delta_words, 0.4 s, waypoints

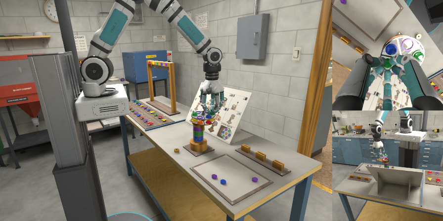R 198 315 897, 0 100 0, -29 0 96, 22, tips 0 -19 146, 19 -6 145, 11 15 147, -11 15 145, -17 -5 147. Base. Camera 535, -2 32 95, 100 6 0

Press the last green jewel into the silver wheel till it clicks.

R right 1 up 11 close 12t500507501i493502502m496494500r504495501l506501500
